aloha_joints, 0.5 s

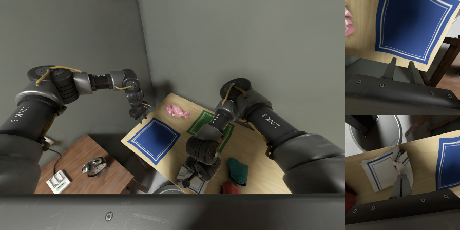R joints 80 1 -127 139 -69 -47 78, 262 -89 869, 12 18 -98, 55 81 21, 2. L joints 86 22 -105 86 -73 -2 30, 549 187 913, 0 0 -100, -83 55 0, 33. Torso joints 815. Base. Head 0 52. Camera 125 0 1503, 61 0 -79, 0 -100 0
[1.505, 0.386, -1.840, 1.504, -1.277, -0.039, 0.532, 0.30, 1.389, 0.009, -2.216, 2.423, -1.208, -0.812, 1.368, 0.02, 0.815, 0.000, 0.000, 0.000, 0.000, 0.909]

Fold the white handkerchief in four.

[1.502, 0.390, -1.841, 1.505, -1.273, -0.042, 0.529, 0.30, 1.032, 0.400, -2.113, 2.437, -1.144, -1.190, 0.859, 0.00, 0.816, 0.000, 0.000, 0.000, 0.000, 0.909]
